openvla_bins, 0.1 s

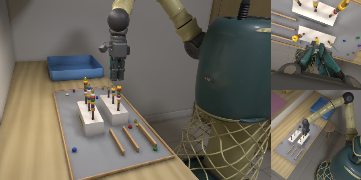R -80 -61 936, -6 92 38, -40 -37 84, 12. Camera 499, 6 -92 -38

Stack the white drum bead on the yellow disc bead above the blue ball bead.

128 130 129 128 128 128 0
